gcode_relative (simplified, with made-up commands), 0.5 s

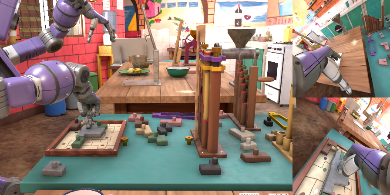R 410 -264 808, 2 -2 -100, 63 78 0, 1, tips 15 36 124, 16 59 125, 6 44 63, -10 42 56. L 580 49 1094, 0 0 -100, -100 0 0, 96, tips 15 12 123, 21 -106 124, 4 -106 125, -13 -107 122. Base. Camera 137 -1226 1128, 45 86 -22, 88 -47 -1

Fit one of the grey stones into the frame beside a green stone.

T1 G91 G1 X0.3 Y-0.2 Z-7.8 A0.0 B0.0 C0.0 S0.0
T1 M100 (thumb) -2.1 -21.7 10.3
T1 M100 (index) -4.4 20.1 10.0
T1 M100 (middle) 0.1 0.1 0.0
T1 M100 (ring) 0.0 0.4 -0.7
